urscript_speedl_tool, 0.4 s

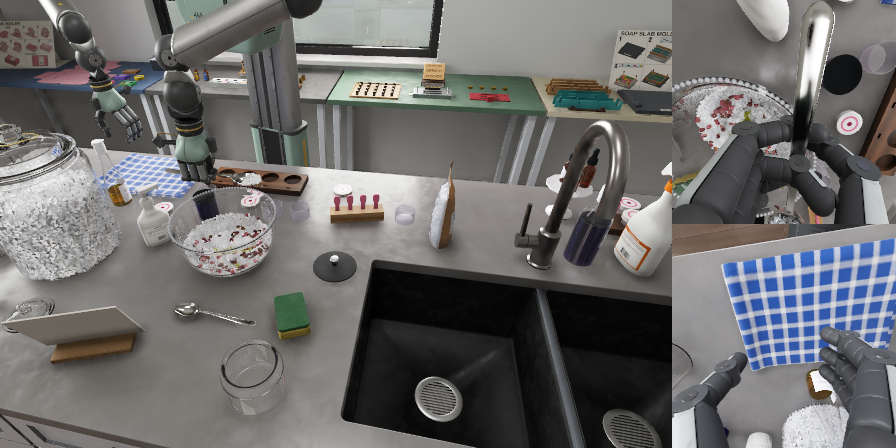R -706 540 1184, 0 100 0, 97 0 -26, 78, tips 0 -50 145, 23 46 147, 0 46 147, -23 47 147. L -347 529 843, -4 100 0, 17 1 99, 0, tips 0 24 139, 23 24 114, 0 22 79, -23 27 108. Base. Camera 1597, -2 62 79, 100 3 0

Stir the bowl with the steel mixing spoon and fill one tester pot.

speedl(in_tool([-0.001, -0.001, 0.001, 0.00, 0.00, 0.00]), a=5) # right
rq_move(96) # right
set_thumb([0.000, 0.000, 0.000]) # right
set_index([0.000, 0.000, 0.000]) # right
set_middle([0.000, 0.000, 0.000]) # right
set_ring([0.000, 0.000, 0.000]) # right
speedl(in_tool([0.002, 0.239, 0.001, -0.03, 0.01, 0.66]), a=5) # left
rq_move(255) # left
set_thumb([0.000, 0.000, 0.000]) # left
set_index([0.000, 0.000, 0.000]) # left
set_middle([0.000, 0.000, 0.000]) # left
set_ring([0.000, 0.000, 0.000]) # left
set_base([0.000, 0.000, 0.000])
